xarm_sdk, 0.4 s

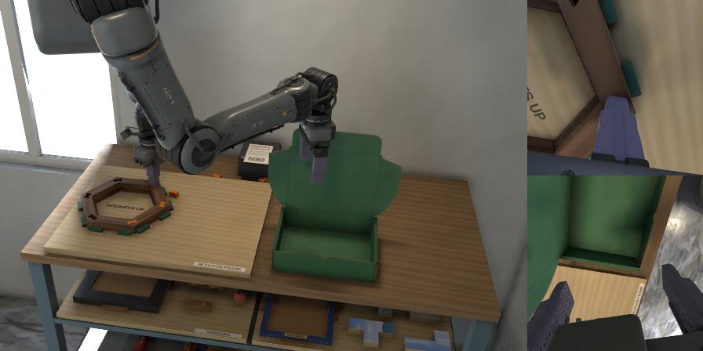R 462 13 270, 0 0 -100, 0 -100 0, 94. L 99 353 56, 0 0 -100, 77 63 0, 0. Base. Camera 64 -1164 1007, 20 83 -53, 98 -21 3
right.set_servo_cartesian([462.3, 12.7, 270.0, 180.0, 0.1, 0.0])
right.set_gripper_position(850)
left.set_servo_cartesian([99.1, 353.0, 56.2, -179.9, -0.2, 129.3])
left.set_gripper_position(0)
base.move(0.0, 0.0, 0.0)

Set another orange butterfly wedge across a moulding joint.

right.set_servo_cartesian([462.8, 12.6, 271.1, 180.0, 0.0, 0.0])
left.set_servo_cartesian([146.1, 318.8, 70.3, -180.1, 0.3, 141.1])
left.set_gripper_position(199)
base.move(-0.1, 0.0, 0.0)
